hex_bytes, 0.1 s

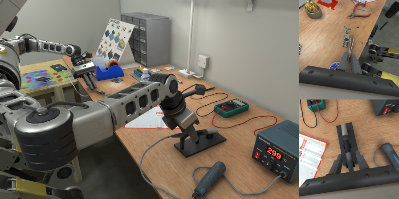R 115 401 547, 41 88 23, 49 0 -87, 40. L -293 436 1000, 47 77 -43, -67 0 -74, 12. Base. Camera 460, -1 46 89, 100 2 0

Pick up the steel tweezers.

800800800800800800A1E7F680680C800800800E52800800800
